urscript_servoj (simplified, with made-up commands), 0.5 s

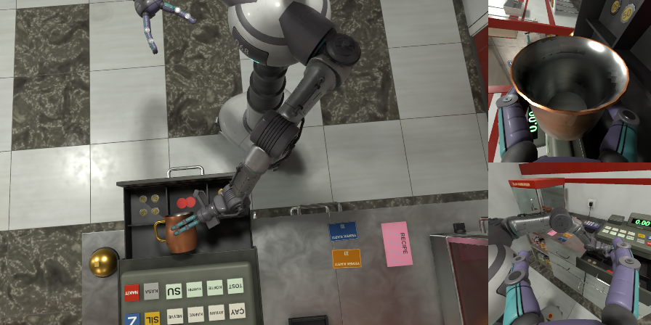R joints 142 75 70 126 -14 -39 41, 252 -90 411, 16 97 -18, 99 -15 5, 83, tips 0 -50 96, 8 49 97, -8 49 97. L joints 101 1 -3 65 -35 43 25, 564 146 116, 89 -35 -28, -27 8 -96, 68, tips 0 39 97, 8 -40 97, -8 -41 97. Torso joints 404. Camera 443 260 1039, -13 -11 -99, -65 76 0
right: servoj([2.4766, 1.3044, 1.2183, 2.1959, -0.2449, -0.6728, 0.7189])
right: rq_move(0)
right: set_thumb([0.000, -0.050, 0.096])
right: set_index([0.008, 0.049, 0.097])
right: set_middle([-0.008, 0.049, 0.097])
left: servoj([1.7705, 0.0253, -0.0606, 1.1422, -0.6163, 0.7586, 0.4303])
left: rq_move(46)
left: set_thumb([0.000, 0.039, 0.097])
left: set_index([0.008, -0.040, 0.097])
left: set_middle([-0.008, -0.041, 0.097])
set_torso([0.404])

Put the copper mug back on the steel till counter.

right: servoj([2.4773, 1.3048, 1.2183, 2.1968, -0.2455, -0.6724, 0.7198])
left: servoj([2.0085, 0.0762, 0.0074, 1.3967, -0.4788, 0.6090, 0.5687])
left: rq_move(92)
left: set_thumb([0.000, 0.002, 0.090])
left: set_index([0.008, -0.008, 0.094])
left: set_middle([-0.008, -0.007, 0.094])
